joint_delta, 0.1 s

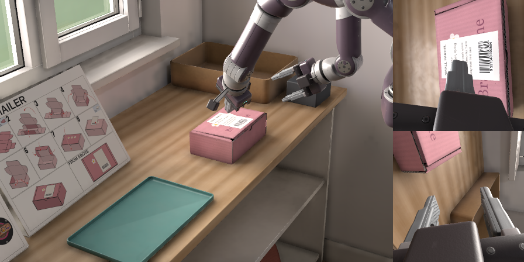R joints -20 24 65 95 24 -64 -88, 478 -124 151, 86 -8 -50, 50 -3 87, 60. L joints -6 49 29 74 -91 -30 -12, 577 25 130, 35 -54 -77, -79 28 -55, 0. Torso joints 761. Base. Camera -130 1570 877, 42 -80 -44, -89 -46 -2

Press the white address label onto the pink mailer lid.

R500501500500500500500500 L474552501448535512489500 B500500500
